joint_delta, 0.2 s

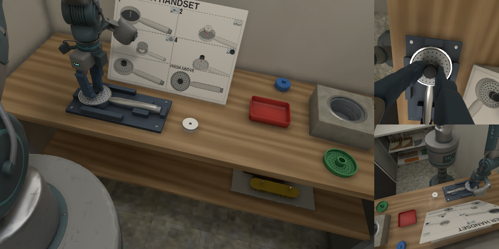R joints 1 45 112 -1 23 112, 532 -10 54, 0 0 -100, 92 -38 0, 28. Torso joints 266. Base. Camera -133 -234 642, 67 -7 -74, -1 -100 9

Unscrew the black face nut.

R492501497500503212490 B500500500
